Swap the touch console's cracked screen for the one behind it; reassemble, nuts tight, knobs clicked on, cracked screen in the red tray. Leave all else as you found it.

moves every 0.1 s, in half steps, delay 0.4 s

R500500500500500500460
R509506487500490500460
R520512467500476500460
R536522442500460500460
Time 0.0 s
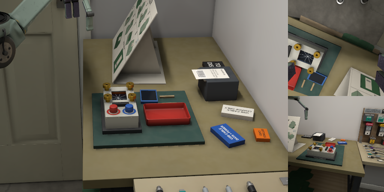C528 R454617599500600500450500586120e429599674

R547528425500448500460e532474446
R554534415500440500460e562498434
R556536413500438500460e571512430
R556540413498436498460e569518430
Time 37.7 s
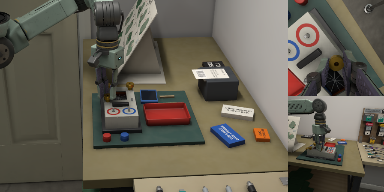C528 R477660571500600500408500540022e450610657

R498500498500372500500e504506498
R500500498500376500500e500500500
R500500498500374500500e502504500
R500500498500374500500e496492502
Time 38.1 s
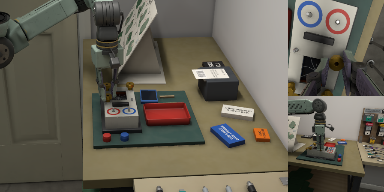C528 R477660571500600500411500455022e451610657

R500500498500376500500e500498500
R500500498500372500500e498494500
R500500498500374500500e502504498
R500500498500374500500e502502498
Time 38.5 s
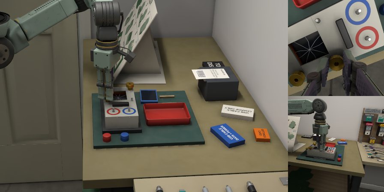C528 R476660571500600500481500402022e451610657

R502500498500382500500e502504498
R502500498500422500500
R502500500500468500500
hold
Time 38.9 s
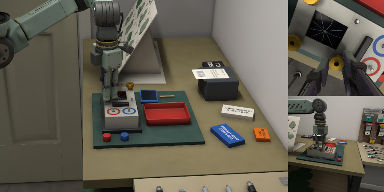C528 R476660571500600500563500423022e450610657

hold
R502500500500502500510
R502500500500512500509
R502500500500552500500
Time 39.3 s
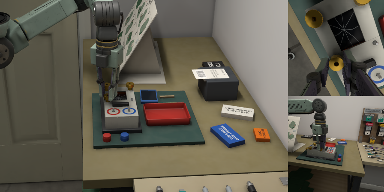C528 R476660571500600500595500469022e450609657

R500500498500596500500e522542497
R500502500500620500500
R500502500500626500500
R498500500500628500500e506514498
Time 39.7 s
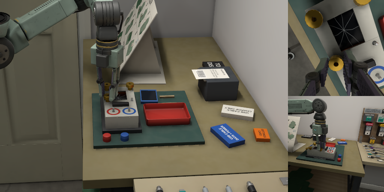C528 R477660571500600500594500467028e450610657

R500500500500626500500e500500498
R500500502500628498500e496492500
R500500500500626500500e502504500
R500498500500626500500e500498500
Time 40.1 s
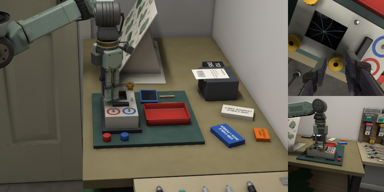C528 R477660571500600500546500411031e454618656

R500500500500628500500e502504500
R500500500500626500500e498498502
R500500500500628500500e502506500
R500500500500626500500e498496500
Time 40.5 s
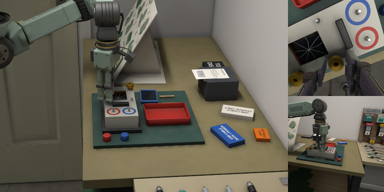C528 R476660571500600500460500408031e454618656

R500500500500626500500e500500500
R500500500500624500500e498496502
R500500500500626500500e498494502
R500500500500628500500e498496502
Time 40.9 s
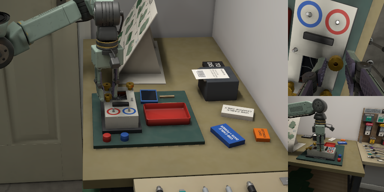C528 R476660571500600500403500474031e455619656

R500500500500626500500e500500500
R500500500500628502500e502506500
R500500500500626500500e500500500
R500500500500626500500e500502500
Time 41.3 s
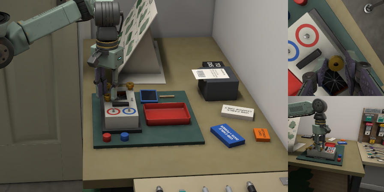C528 R476660571500600500420500560031e454618656

R500500500500618500469e500500500
R500500500500576500500
R500500500500520500500
R500500500500454500500
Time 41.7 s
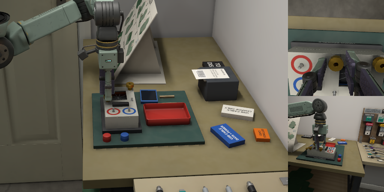C528 R476660571500600500507500600031e454618656

R500500502500404500500
R500500502500378500500e476448502
R500500502500372500500e478454501
R500500502500374500500e490478499
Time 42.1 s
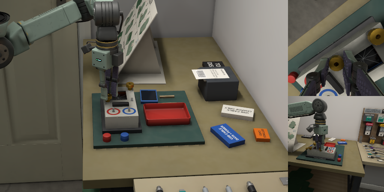C528 R476660571500600500545500589023e454617656

R500500502500374500500e500498500
R498500502500372502500e500498498
R498500500500374502500e502504500
R498500500500370502500e498498500
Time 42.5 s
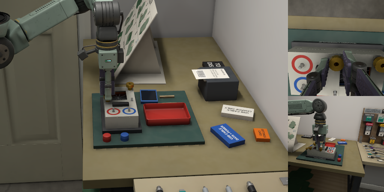C528 R477660571500600500464500593022e450610657

R498500500500370502500e500502502
R498500500500370502500e502504500
R498500500500374502500e502502500
R498500500500376502500e504506498
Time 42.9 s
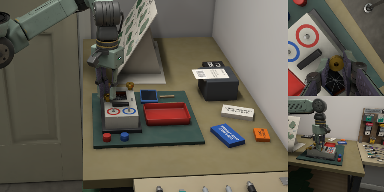C528 R477660571500600500409500542022e451610657

R498500500500374502500e498498502
R498500500500374502500e502504498
R498500500500372500500e500502500
R498500498500376500500e502504500
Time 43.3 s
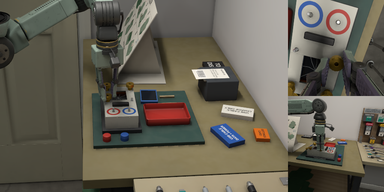C528 R477660571500600500411500454022e450610657

R498500498500374500500e498494500
R500500498500374500500e500498500
R500500498500374500500e502502500
R500500498500374500500e498496500
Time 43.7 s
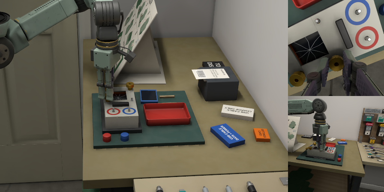C528 R477660571500600500491500400022e451610657

R500500498500382500500
R500500498500422500500
R500500500500468500500
hold
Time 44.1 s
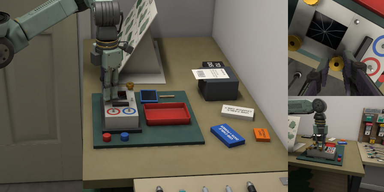C528 R476660571500600500564500423022e451610657

hold
R500500500500500500510
R500500498500510500509e506512500
R500500500500552500500
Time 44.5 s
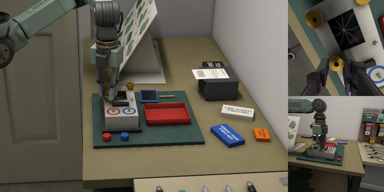C528 R476660571500600500595500469022e448606657

R502500500500596500500
R500500500500620500500
R500500500500628500500e526556498
R500502500500628500500
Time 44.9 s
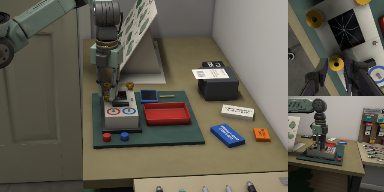C528 R476660571500600500593500463032e450608657

R500502500500626500500e508518499
R500500500500628500500e502502498
R500498500500626500500e498494500
R500500500500624500500e502504498
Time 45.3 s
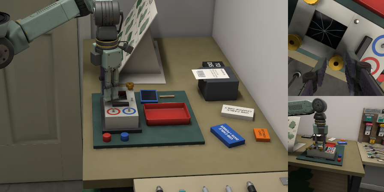C528 R476660571500600500545500411031e453616657

R500502500500624500500e498496500
R500500500500628500500e500502502
R500500500500626500500e498496502
R500500500500628500500e502506500
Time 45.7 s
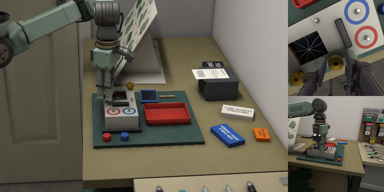C528 R476660571500600500450500414031e455619656

R500500500500624500500e498496502
R500500500500628500500e498494502
R500500500500628500500e498494502
R500500500500626500500e500502500
